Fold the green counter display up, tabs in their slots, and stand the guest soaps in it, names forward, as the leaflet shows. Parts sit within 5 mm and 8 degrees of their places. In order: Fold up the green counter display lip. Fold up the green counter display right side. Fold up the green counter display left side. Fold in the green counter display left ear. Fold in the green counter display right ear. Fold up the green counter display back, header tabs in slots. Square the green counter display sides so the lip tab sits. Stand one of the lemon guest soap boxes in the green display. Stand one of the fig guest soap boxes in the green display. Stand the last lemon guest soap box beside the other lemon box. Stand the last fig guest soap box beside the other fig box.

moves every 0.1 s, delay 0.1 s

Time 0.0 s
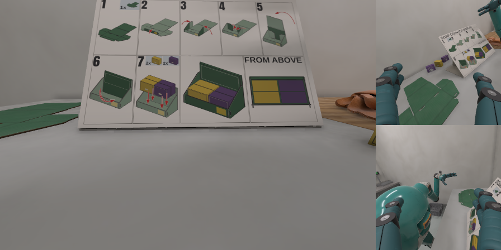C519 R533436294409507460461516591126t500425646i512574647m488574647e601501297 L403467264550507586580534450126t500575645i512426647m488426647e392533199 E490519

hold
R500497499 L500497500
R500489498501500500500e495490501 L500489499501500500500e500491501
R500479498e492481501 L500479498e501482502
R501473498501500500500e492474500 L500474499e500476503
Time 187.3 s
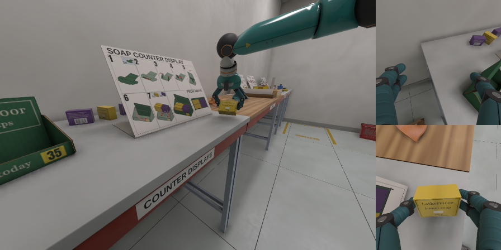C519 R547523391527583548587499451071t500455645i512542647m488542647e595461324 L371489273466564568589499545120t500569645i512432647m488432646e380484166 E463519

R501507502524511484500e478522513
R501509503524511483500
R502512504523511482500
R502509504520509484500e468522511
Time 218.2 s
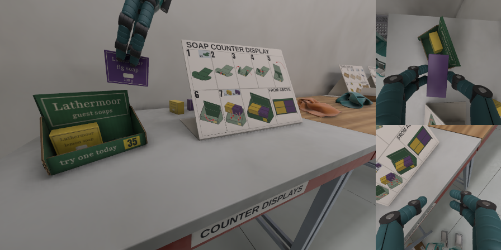C520 R581505288502576564585533459042t500470646i512529647m488529647e626460190 L471489322459591499465486593030t500522645i512476647m488475646e422426318 E532521

L493520481518479502500
L489524485511486501500
L487525488504493500500
L491517493
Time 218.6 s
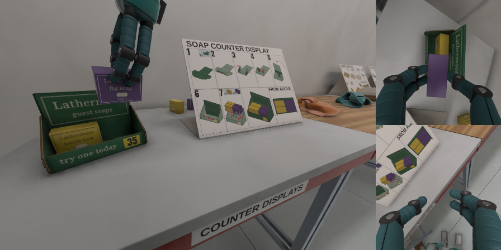C520 R582505288502576564585533459042t500470646i512529647m488529647e626460190 L469497314455589510441462572030t500522645i512476647m488475646e424425318 E532521

L497506498500500500500
hold
hold
L498505507
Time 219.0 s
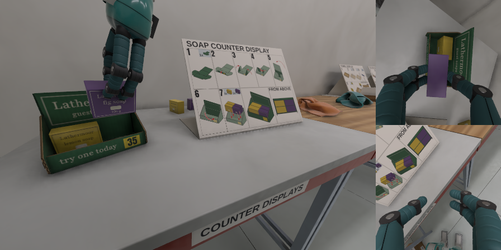C520 R581505288502576564585533459042t500470646i512529647m488529647e626460190 L466502312455589510440462570030t500522645i512476647m488475646e423427318 E532521

L496511513500499499500
L494513516
L495512515500500499500
L497507509
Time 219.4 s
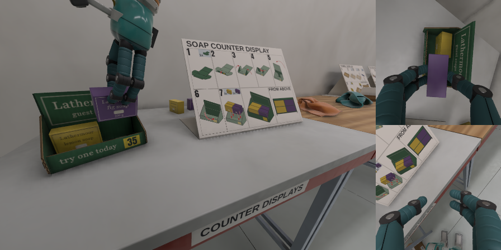C520 R581505288502576564585533459042t500470646i512529647m488529647e626460190 L464506318455589509439463570030t500522645i512476647m488475646e420430319 E532521

hold
hold
hold
hold
L498506502
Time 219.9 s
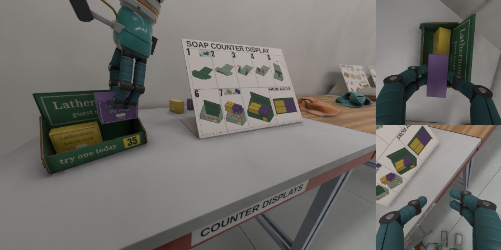C520 R581505288502576564585533459042t500470646i512529647m488529647e626460190 L464507319456589509439463570030t500522645i512476647m488475646e420430319 E532521

L496511504500500499500
L495514504e497502500
L495514504e499503501
L496513504
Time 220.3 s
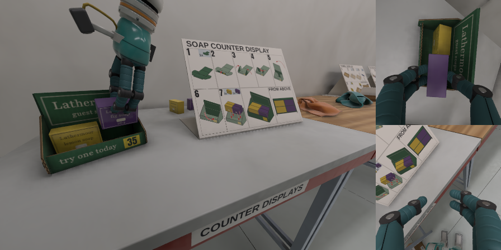C520 R581505288502576564585533459042t500470646i512529647m488529647e626460190 L462511320456590509439463570030t500522645i512476647m488475646e419432319 E532521

L497513504
L497512503
L498511502
L498511502
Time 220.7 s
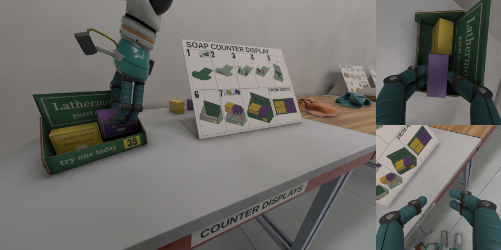C520 R581505288502576564585533459042t500470646i512529647m488529647e626460190 L461517322456589509439463570030t500522645i512476647m488475646e419434320 E532521

L498510502
L499506501
hold
hold
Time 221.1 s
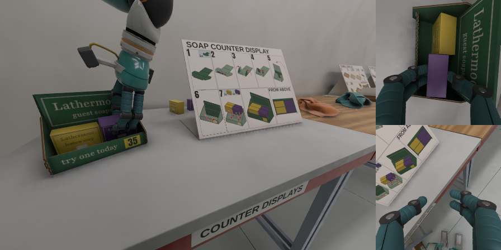C520 R581505288502576564585533459042t500470646i512529647m488529647e626460190 L460521323456590509439463570030t500522645i512476647m488475646e419436321 E532521

hold
L500501500
L500503500
L500504500
L500505500
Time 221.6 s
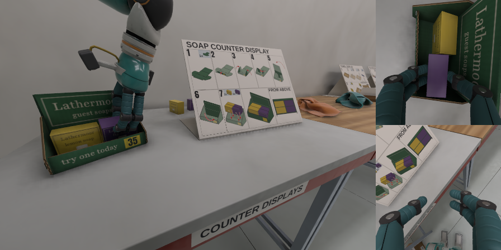C520 R581505288502576564585533459042t500470646i512529647m488529647e626460190 L460522323456590509439463570030t500522645i512476647m488475646e419436322 E532521

L500505500
L500499500
hold
hold
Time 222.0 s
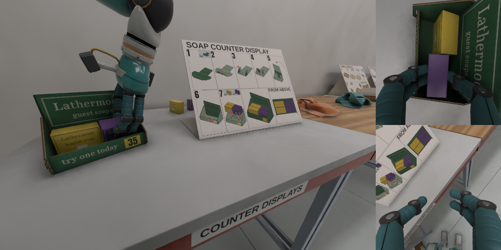C520 R581506288502576564585533459042t500470646i512529647m488529647e626460190 L460523323456590509439463570029t500522645i512476646m488476646e420437322 E532521

L500500500
hold
hold
L500499500501500501500t500489497i500510498m500509498
Lt500496499i500503499m500503499
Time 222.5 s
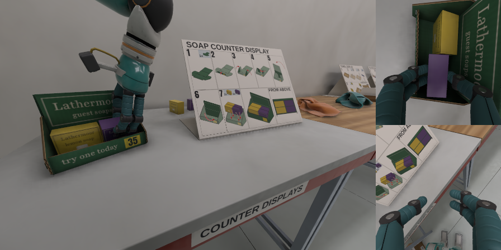C520 R581505288502576564585533459042t500470646i512529647m488529647e626460190 L460523323456589509439463570030t500522645i512476646m488476646e419437322 E532521

L501499499501500501500t500501500i500499500m500499500
L500498499501500501500t500502500i500498500m500498500
L500497500501500501500t500503500i500497500m500497500
L500495500t500503500i500497500m500497500
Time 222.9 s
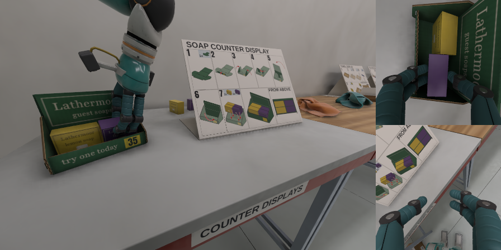C520 R581505288502576564585533459042t500470646i512529647m488529647e626460190 L460522323455588511440460569035t500525646i512473647m488473647e420436322 E532521

L501492499
L502487498i500499500m500500499
L506478494t500502500m500501500
L509472491
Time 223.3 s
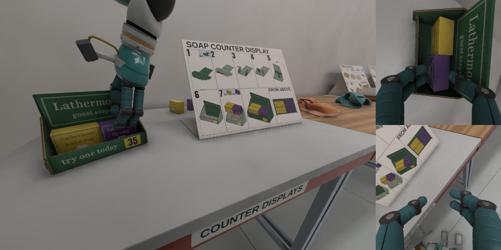C520 R581505288502576564585533459042t500470646i512529647m488529647e626460190 L461516322455589511439461569039t500528646i512471647m488472646e420434321 E532521

L506480493m500500501
L502493497t500501500
hold
hold
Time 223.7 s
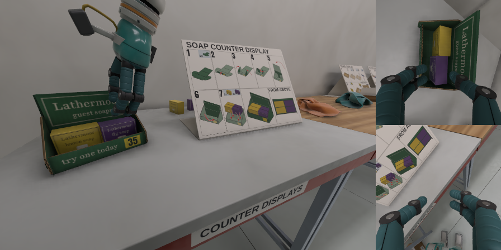C520 R581505288502576564585533459042t500470646i512529647m488529647e626460190 L463511320455589511440460569040t500529646i512471647m488472647e420432320 E532521

L507503492498500496500t500508500i500493500m500492500
L514507484496501492500t500516500i500484500m500484500
L516508481496501490500t500524500i500477500m500476500
L516508481495500489500t500527500i500473500m500473500e497500499
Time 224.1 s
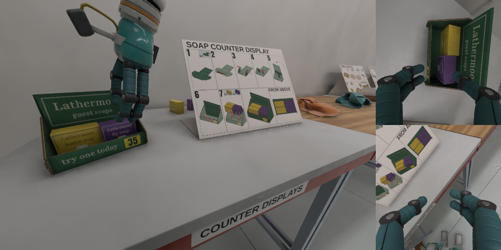C520 R581505288502576564585533459042t500470646i512529647m488529647e626460190 L467513315462592508438467571059t500539646i512463647m488463647e420433320 E532521

L516508481495500489500t500529499i500472499m500475499e498500499
L515509481495501489500t500528497i500475498m500472497e498501499
L513510484496501490500t500522495i500477495m500477495e497503500
L509510489496500491500e492506500
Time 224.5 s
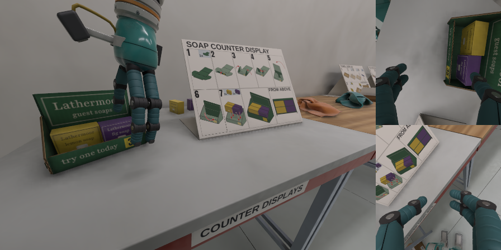C520 R581505288502576564585533459042t500470646i512529647m488529647e626460190 L474517307477597502435482574126t500573645i512430646m488430646e420433320 E532521

L505511494496500492500
L502511498496501492500
L500508499
L499503500499500498500
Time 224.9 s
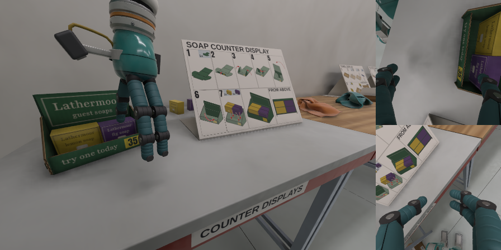C520 R581505288502576564585533459042t500470646i512529647m488529647e626460190 L476522305488599497434494575126t500582641i512419643m488420643e415436320 E532521

L500501500
hold
hold
hold
L500507500
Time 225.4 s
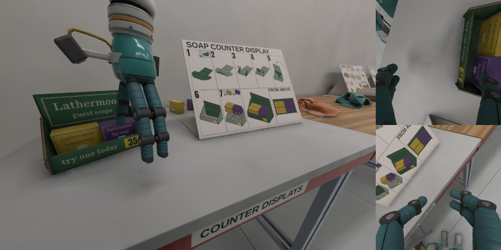C520 R581505288502576564585533459042t500470646i512529647m488529647e626460190 L476522305488599497434495575126t500582641i512419643m488420643e415437320 E532521

L500514500
L499518501
L499517501
L499514501
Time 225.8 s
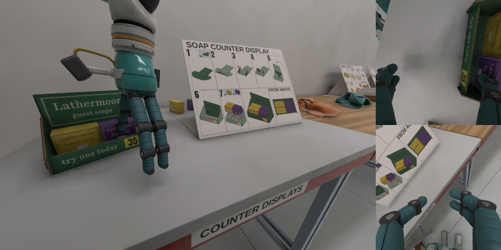C520 R581505288502576564585533459042t500470646i512529647m488529647e626460190 L476528305488599497434495575126t500582641i512419643m488420643e416439321 E532521

L499510501
L499506502
L498502503
L496500504
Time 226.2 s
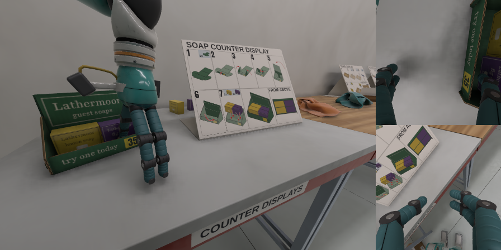C520 R581505288502576564585533459042t500470646i512529647m488529647e626460190 L476532306488599497434495575126t500582642i512419643m488420643e417441322 E532521

L495500504
L496500504
L497501504
L498501503t500501500
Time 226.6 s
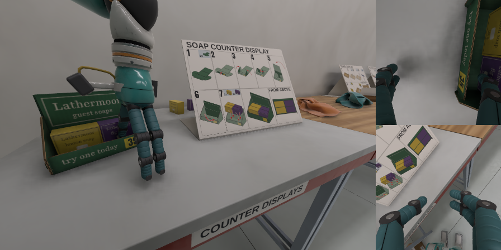C520 R581505288502576564585533459042t500470646i512529647m488529647e626460190 L474532307488599497434495575126t500582642i512419643m488420643e415441322 E532521

L499500501
hold
hold
L501499499t500495503i500503502m500503502
L502497498t500487504i500511504m500511504
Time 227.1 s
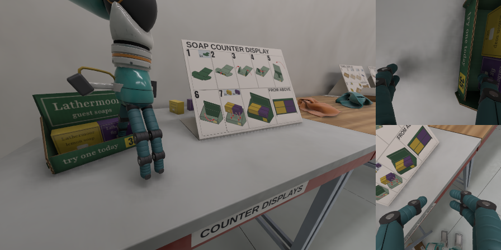C520 R581505288502576564585533459042t500470646i512529647m488529647e626460190 L473532308488599497434495575126t500582642i512419643m488420643e414441321 E532521

L503489497t500487503i500511504
L503481496t500490501i500510502m500510502
L503473497t500497500i500511501m500512501e497486493
L503467499t500501500i500513500m500513500
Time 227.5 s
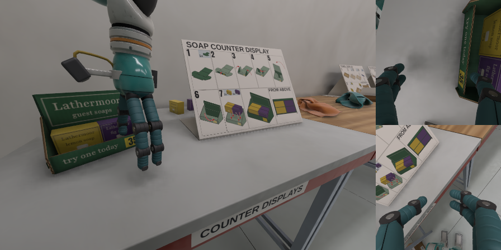C520 R581505288502576564585533459042t500470646i512529647m488529647e626460190 L475526306488599497434495575120t500568645i512431646m488431646e414439321 E532521

L502459506t500500501i500512500m500512500
L501454515500501500500t500491500i500512500m500512500
L501456525497506499500t500490500i500512500m500512500
L501460535494512498500t500490499i500512500m500512500
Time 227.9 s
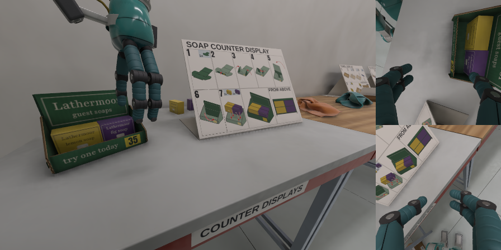C520 R581505288502576565585533459042t500470646i512529647m488529647e626460190 L475508310489599497435495576101t500564646i512446647m488446647e410434316 E532521

L502467543491519497500t500491499i500512500m500512500
L503474548490524496500t500491500i500512500m500512500
L503482551491526495500t500491500i500505500m500505500e514498507
L504486553493526494500t500490500i500505500m500505500
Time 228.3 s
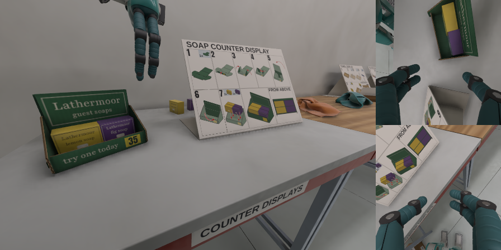C520 R581505288502576564585533459042t500470646i512529647m488529647e626460190 L476494328491599485460510591076t500553646i512460647m488460647e409433316 E532521

L504491554495525494500t500490500i500504500m500503500
L505496555497525495500t500489500
L506500555500525495500t500501500i500501500m500501500
L508503554502526495500t500492499i500508499m500508499
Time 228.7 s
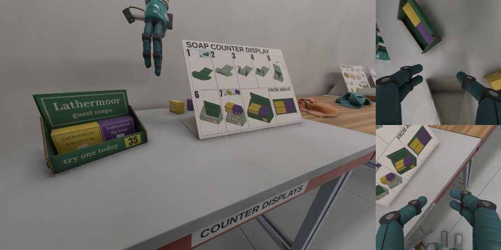C520 R581505288502576564585533459042t500470646i512529647m488529647e626460190 L478491351493598480496520598061t500542646i512464647m488463647e419434320 E532521

L508506553504526496500t500497500i500501500m500501500
L509509553506527497500t500491499i500505499m500505499e536508511
L509514552509528498500t500498500i500497500m500497500e537509510
L510517551511530500500
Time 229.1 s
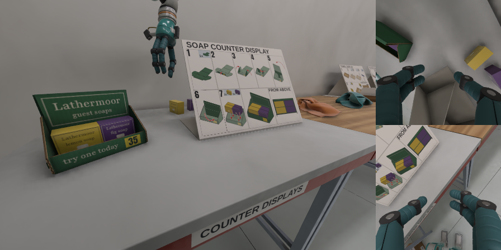C520 R581505288502576564585532459042t500470646i512529647m488529647e626460190 L481493374492599487535515593052t500537645i512467646m488467646e433438326 E532521

L510520546514531502500
L510522542515531503500
L509522534513525503500
L507521525510517503500
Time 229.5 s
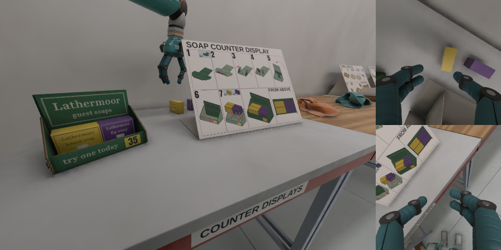C520 R581505288502576564585533459042t500470646i512529647m488529647e626460190 L485501393488599508571502571055t500537645i512465646m488465646e445444329 E532521

L504514514506509502500
hold
L500500501
hold
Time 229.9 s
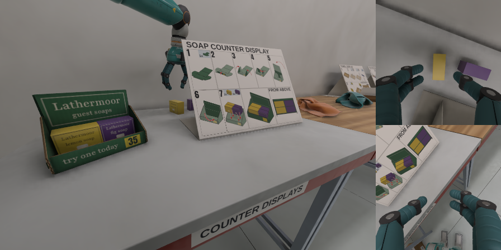C520 R581505288502576564585533459042t500470646i512529647m488529647e626460190 L487506398487598516578500562055t500537645i512465646m488464646e448447329 E532521

L500503501
L501516503
L501530505
L501534504
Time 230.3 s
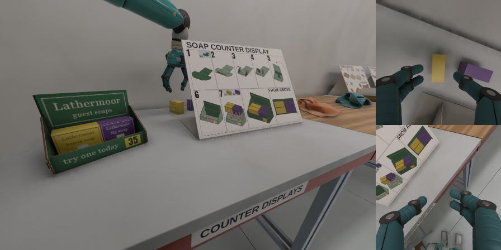C520 R581505288502576564585533459042t500470646i512529647m488529647e626460190 L487510399487598517578500562055t500537645i512464646m488464646e448448330 E532521

L501530502500499500500
L500524500
L500518499
L500510500
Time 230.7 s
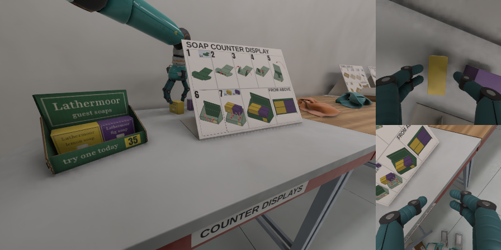C520 R581505288502576564585533459042t500470646i512529647m488529647e626460190 L487522400487598516578500563055t500537645i512464646m488464646e450455331 E532521

hold
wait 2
Lt500495500i500505500m500505500
hold
hold
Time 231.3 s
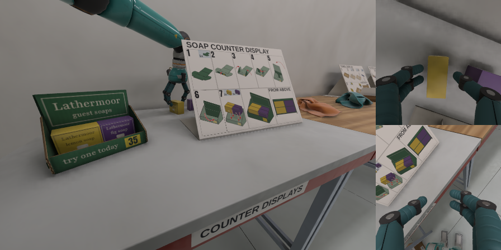C520 R581505288502576564585533459042t500470646i512529647m488529647e626460190 L487524400487598517578500563052t500535645i512466646m488466646e450456331 E532521

Lt500495500i500504500m500504500
Lt500496500i500504500m500504500
Lt500495500i500504500m500504500
Lt500496500i500504500m500504500
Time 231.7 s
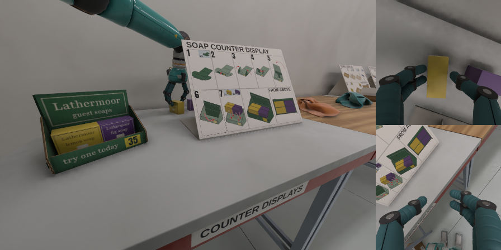C520 R581505288502576564585533459042t500470646i512529647m488529647e626460190 L487524400487598517578500563041t500529645i512471646m488471646e450456331 E532521

Lt500495500i500504500m500504500
Lt500496500i500504500m500504500
Lt500496500i500504500m500504500
Lt500501500i500499500m500499500
Lt500495498i500503499m500503499
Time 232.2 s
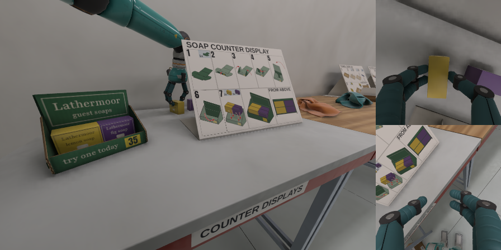C520 R581505288502576564585533459042t500470646i512529647m488529647e626460190 L487524400487598517578500563032t500524645i512475646m488475646e450456331 E532521

Lt500489496i500508498m500508498
Lt500485495i500511497m500512497
Li500511497
Lt500486496i500511497
Lm500511497
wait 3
L500490500
L499479499
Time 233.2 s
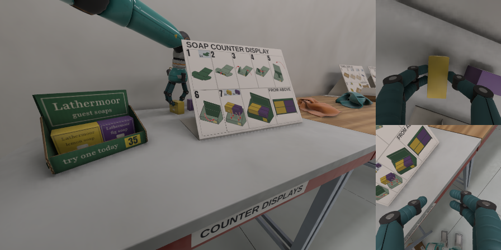C520 R581505288502576564585533459042t500470646i512529647m488529647e626460190 L487524400487598517578500563030t500523645i512476646m488476646e450456331 E532521

L494466493
L487459486
L482456477498496498500
L481460470495491497500e466474490
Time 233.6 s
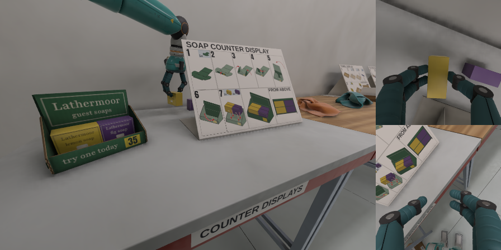C520 R581505288502576564585533459042t500470646i512529647m488529647e626460190 L484511397487598517578499563030t500523645i512476646m488476646e444449330 E532521

L482463464491484495500e468477489
L485467459489479494500e470482488
L488472455489476494500e469487488
L491477452490476496500e470489487
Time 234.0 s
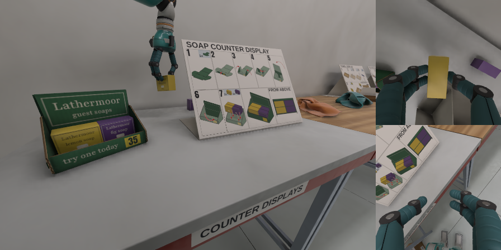C520 R581505288502576565585533459042t500470646i512529647m488529647e626460190 L476494379493600503560502580030t500523645i512476646m488476646e426438324 E532521

L495482449491477499500e474492488
L499484447493477500500e475492487
L503491446495477502500e480494489
L505495445497477504500e485493490
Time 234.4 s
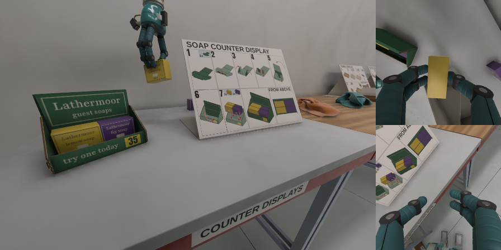C520 R581505288502576564585533459042t500470646i512529647m488529647e626460190 L474487360497600492533508594030t500523645i512476646m488476646e417435320 E532521

L509501445499477506500e492493493
L512506446502477508500e500492496
L514511447505477510500
L516516449508478510500
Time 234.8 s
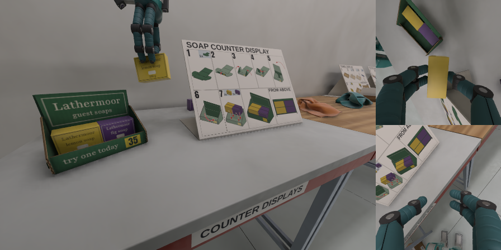C520 R581505288502576564585533459042t500470646i512529647m488529647e626460190 L478487337492599492500508600030t500523645i512476646m488476646e412432316 E532521

L516520452511478510500
L514523457512480510500
L510524466509485508500
L507522475505491504500
